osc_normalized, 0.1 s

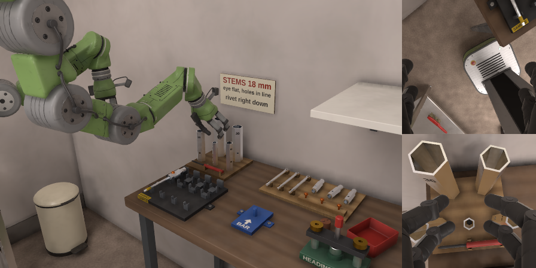R 681 -80 147, 55 1 -84, 2 -100 0, 41, tips 18 -31 147, 18 26 146, -18 26 146, -18 -26 146. L 376 108 215, 3 -10 -99, -50 -86 7, 126, tips 18 74 147, 18 -74 147, -18 -74 147, -18 74 147. Base. Camera -153 -905 603, 63 68 -37, 73 -69 -4

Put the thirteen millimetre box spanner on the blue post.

[-0.001, 0.000, -0.005, 0.000, 0.000, 0.000, 0.53, 0.000, 0.017, -0.009, 0.000, -0.052, -0.016, 0.000, -0.052, -0.016, 0.000, 0.052, -0.016, 0.000, 0.000, 0.000, 0.000, 0.000, 0.000, -1.00, 0.000, 0.000, 0.000, 0.000, 0.000, 0.000, 0.000, 0.000, 0.000, 0.000, 0.000, 0.000, 0.000, 0.000, 0.000]
